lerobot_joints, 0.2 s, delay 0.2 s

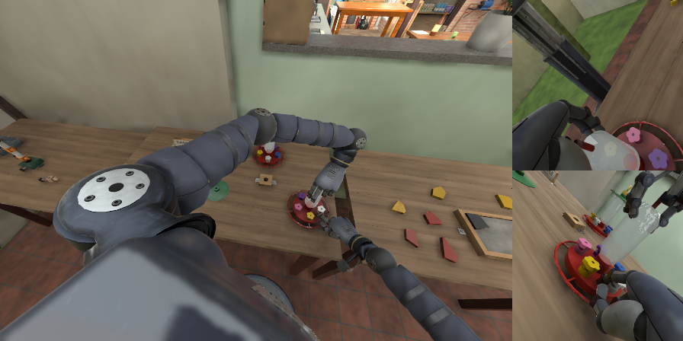R joints 40 34 -82 88 57 -15 -9, 475 -7 808, 14 27 -95, 46 83 31, 0, tips 33 78 94, 29 110 121, 5 40 64, -10 38 58, -22 37 54. L joints 76 14 -95 57 110 -102 -135, 506 98 949, 0 -1 -100, 100 2 0, 46, tips 15 -16 124, 24 -77 125, 6 -77 126, -10 -43 56, -22 -41 51. Torso joints 800. Base. Head 41 52. Camera 104 49 1505, 47 41 -79, 66 -75 0
{"right_j1.pos": 39.9, "right_j2.pos": 33.6, "right_j3.pos": -81.9, "right_j4.pos": 87.9, "right_j5.pos": 56.5, "right_j6.pos": -14.6, "right_j7.pos": -9.2, "right_grip.pos": 0, "right_thumb_x.pos": 32.9, "right_thumb_y.pos": 78.0, "right_thumb_z.pos": 94.0, "right_index_x.pos": 28.9, "right_index_y.pos": 109.6, "right_index_z.pos": 121.2, "right_middle_x.pos": 5.2, "right_middle_y.pos": 39.9, "right_middle_z.pos": 63.9, "right_ring_x.pos": -10.0, "right_ring_y.pos": 37.9, "right_ring_z.pos": 58.4, "right_little_x.pos": -22.2, "right_little_y.pos": 37.3, "right_little_z.pos": 54.4, "left_j1.pos": 76.4, "left_j2.pos": 13.9, "left_j3.pos": -95.4, "left_j4.pos": 57.3, "left_j5.pos": 110.0, "left_j6.pos": -101.5, "left_j7.pos": -135.2, "left_grip.pos": 48, "left_thumb_x.pos": 15.1, "left_thumb_y.pos": -16.0, "left_thumb_z.pos": 124.5, "left_index_x.pos": 24.2, "left_index_y.pos": -76.9, "left_index_z.pos": 125.5, "left_middle_x.pos": 6.1, "left_middle_y.pos": -76.8, "left_middle_z.pos": 125.8, "left_ring_x.pos": -10.5, "left_ring_y.pos": -43.0, "left_ring_z.pos": 55.7, "left_little_x.pos": -22.1, "left_little_y.pos": -41.4, "left_little_z.pos": 50.6, "t1.pos": 800.0, "forward.pos": 0.0, "left.pos": 0.0, "turn_left.pos": 0.0, "pan.pos": 41.2, "tilt.pos": 51.9}

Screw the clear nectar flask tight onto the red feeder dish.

{"right_j1.pos": 39.8, "right_j2.pos": 32.8, "right_j3.pos": -82.0, "right_j4.pos": 86.5, "right_j5.pos": 55.7, "right_j6.pos": -16.8, "right_j7.pos": -8.9, "right_grip.pos": 0, "right_thumb_x.pos": 33.1, "right_thumb_y.pos": 78.1, "right_thumb_z.pos": 94.3, "right_index_x.pos": 26.9, "right_index_y.pos": 91.2, "right_index_z.pos": 126.2, "right_middle_x.pos": 5.2, "right_middle_y.pos": 39.9, "right_middle_z.pos": 63.8, "right_ring_x.pos": -10.0, "right_ring_y.pos": 37.9, "right_ring_z.pos": 58.3, "right_little_x.pos": -21.6, "right_little_y.pos": 37.3, "right_little_z.pos": 54.9, "left_j1.pos": 78.2, "left_j2.pos": 8.7, "left_j3.pos": -100.2, "left_j4.pos": 57.3, "left_j5.pos": 101.8, "left_j6.pos": -107.7, "left_j7.pos": -155.5, "left_grip.pos": 58, "left_thumb_x.pos": 15.4, "left_thumb_y.pos": -10.9, "left_thumb_z.pos": 124.6, "left_index_x.pos": 24.3, "left_index_y.pos": -81.8, "left_index_z.pos": 125.5, "left_middle_x.pos": 6.0, "left_middle_y.pos": -81.6, "left_middle_z.pos": 125.7, "left_ring_x.pos": -10.2, "left_ring_y.pos": -42.4, "left_ring_z.pos": 55.9, "left_little_x.pos": -21.5, "left_little_y.pos": -41.0, "left_little_z.pos": 50.8, "t1.pos": 799.9, "forward.pos": 0.0, "left.pos": 0.0, "turn_left.pos": 0.0, "pan.pos": 41.1, "tilt.pos": 51.9}
